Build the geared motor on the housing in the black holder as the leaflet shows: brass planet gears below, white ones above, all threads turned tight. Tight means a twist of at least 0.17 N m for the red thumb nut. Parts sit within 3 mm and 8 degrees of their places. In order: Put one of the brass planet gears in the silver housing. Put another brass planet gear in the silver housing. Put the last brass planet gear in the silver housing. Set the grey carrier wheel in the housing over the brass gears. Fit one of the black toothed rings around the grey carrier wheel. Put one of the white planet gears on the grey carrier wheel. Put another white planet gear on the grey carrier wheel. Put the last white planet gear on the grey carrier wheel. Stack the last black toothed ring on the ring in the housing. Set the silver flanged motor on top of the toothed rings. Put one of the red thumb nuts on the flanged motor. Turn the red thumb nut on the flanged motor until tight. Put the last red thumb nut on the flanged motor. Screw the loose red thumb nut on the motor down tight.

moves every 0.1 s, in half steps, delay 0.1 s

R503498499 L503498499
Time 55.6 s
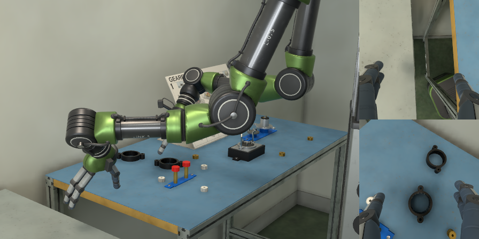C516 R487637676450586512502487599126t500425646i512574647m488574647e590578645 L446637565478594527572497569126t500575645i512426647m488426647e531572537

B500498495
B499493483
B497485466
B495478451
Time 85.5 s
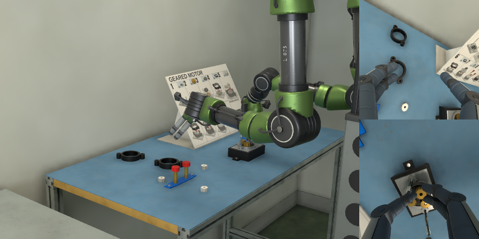C516 R568644712502600497560497420009t500487645i512514647m488514647e647589648 L503623677462566565552457574079t500549645i512453647m488452647e573589563

hold
hold
R501500498
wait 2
R501500498t500506498i500494498m500494498 L496512500494492487500
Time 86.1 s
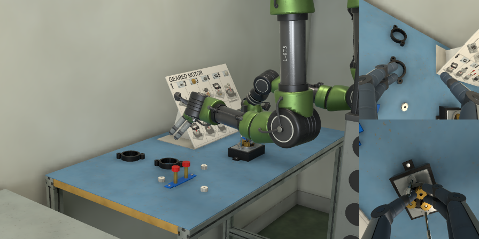C516 R568646712502600497560497420009t500487645i512514647m488514647e647589648 L503623677462566565552457574079t500549645i512453647m488452647e573589563

R501502498t500499500i500499500m500499500 L488524500487486475500
Rt500499500i500501500m500501500 L483532501482480468500
Rt500498500i500503500m500503500 L482530503482476465500
Rt500497500i500504500m500504500 L485528502479474466500
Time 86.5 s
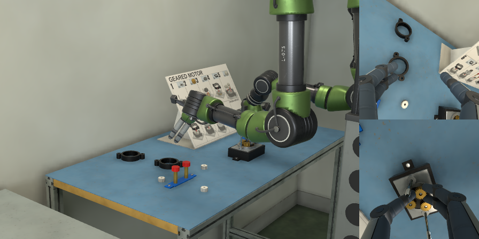C516 R568646712502600497560497420012t500485646i512515647m488515647e647589648 L502627677466574558542456580079t500549645i512453647m488452647e570590565

Ri500504500m500504500 L486526503479474466500
R503496499t500497500 L486524503478474467500
R503490499t500495500i500502500m500502500 L488524504477472469500
R501468498t500488500i500510500m500510500 L489524503476470471500
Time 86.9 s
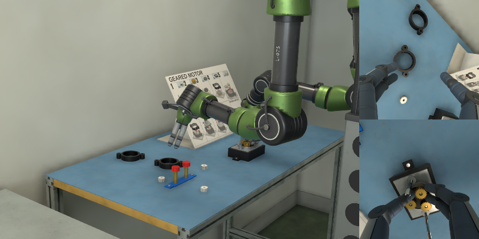C516 R568646712502600497560497420019t500483645i512519647m488519647e647589648 L499632677475587543520461590079t500549645i512453647m488452647e565590571

R502444501500504500500t500481500i500517499m500518499 L487524502476470471500
R504422517500510500500 L487524502475470472500
R508416540502518501500 L486524503474470474500
R515436575502524501500i500504500m500504500 L486526503473470476500
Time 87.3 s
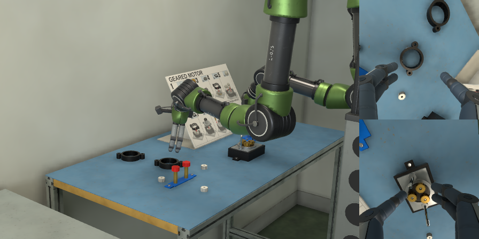C516 R568638712501600497558497419050t500466646i512533647m488533647e647589649 L497637677485595526497473596079t500549645i512453647m488452647e559590578

R522464605503528499500 L483530504473468479500
R524488624503530499500t500499500 L483532504472470480500
R526502629503530499500 L483532504476472482500
R526516629503530499500 L490520501483482489500
